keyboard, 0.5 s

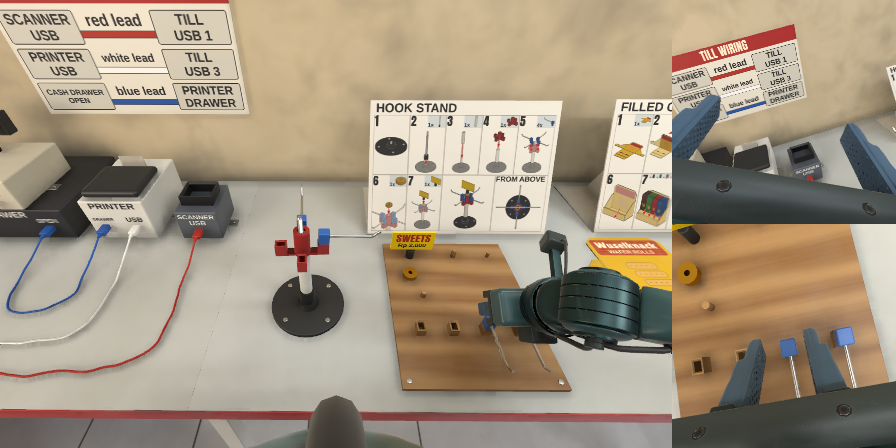R 265 458 302, 0 85 53, 100 0 0, 36. L -362 95 275, 18 7 98, 88 44 -19, 110. Base. Head 0 42. Camera 541, 0 67 74, 100 0 0

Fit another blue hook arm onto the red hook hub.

R> d1 f21 w1 e1 x8
